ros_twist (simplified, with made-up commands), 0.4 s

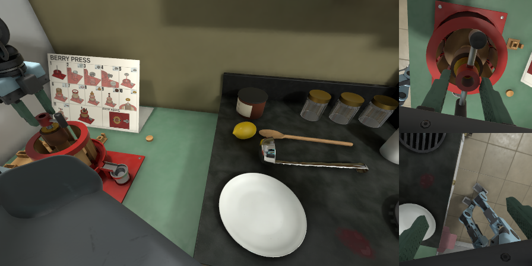R 348 -277 1226, 1 0 -100, -64 -76 -1, 110. L 262 606 1065, 0 0 -100, 95 32 0, 42. Base. Head 33 43. Camera 157 44 1370, 61 40 -68, 54 -84 0

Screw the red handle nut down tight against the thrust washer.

right_twist: {linear: {x: 0.000, y: 0.000, z: 0.000}, angular: {x: 0.00, y: 0.00, z: 0.00}}
right_gripper: {position: 0.110}
left_twist: {linear: {x: 0.029, y: -0.002, z: 0.046}, angular: {x: 0.00, y: 0.00, z: 0.00}}
left_gripper: {position: 0.002}
cmd_vel: {linear: {x: 0.000, y: 0.000}, angular: {z: 0.000}}
head: {pan: 0.00, tilt: 0.00}
